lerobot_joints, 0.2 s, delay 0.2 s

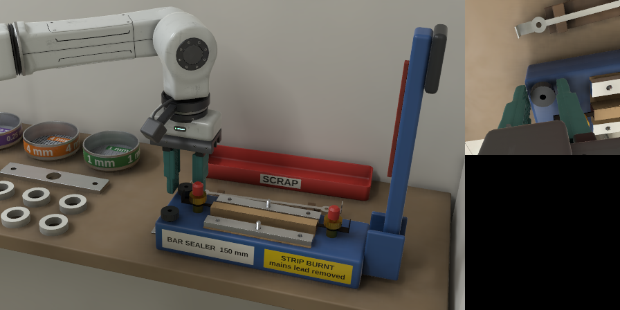R joints -12 82 86 78 -81 -92 -55, 813 -267 68, 0 0 -100, -18 -98 0, 32. Torso joints 297. Camera -92 -416 618, 88 8 -48, 10 -99 3
{"j1.pos": -12.3, "j2.pos": 82.0, "j3.pos": 86.4, "j4.pos": 77.5, "j5.pos": -81.3, "j6.pos": -91.8, "j7.pos": -54.5, "grip.pos": 34, "t1.pos": 296.5}

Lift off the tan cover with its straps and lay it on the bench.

{"j1.pos": -9.2, "j2.pos": 86.2, "j3.pos": 85.2, "j4.pos": 77.3, "j5.pos": -85.2, "j6.pos": -93.7, "j7.pos": -35.9, "grip.pos": 25, "t1.pos": 297.4}
